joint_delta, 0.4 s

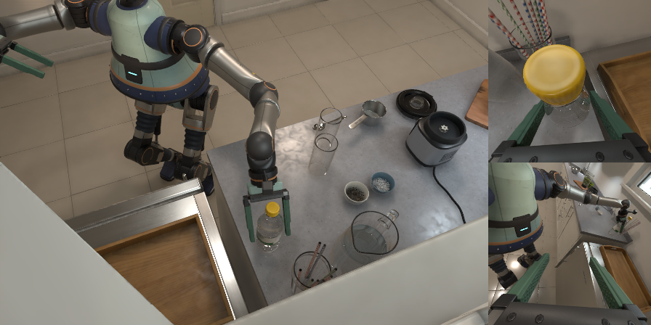R joints 90 40 -52 90 -44 92 -68, 381 -76 249, -28 77 -57, 77 54 35, 80. L joints 62 71 -32 65 -126 75 19, 523 677 94, 54 37 -76, 57 -82 1, 80. Torso joints 275. Camera 853 754 918, -50 -23 -83, -40 91 0

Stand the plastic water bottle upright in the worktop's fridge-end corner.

L500500501498501499499490
